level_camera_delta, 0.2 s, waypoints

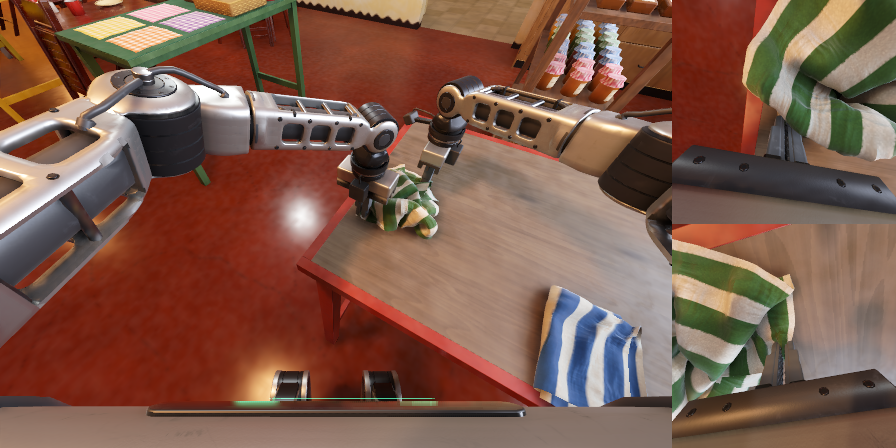R 226 441 453, 0 100 1, 52 -1 85, 5. L 61 441 356, 0 100 0, 86 0 -52, 2. Base. Head 0 54. Camera 1255, 0 81 58, 100 0 0

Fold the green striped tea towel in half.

R502495498500500500502 L499496499500502500498 B500500500 E500499
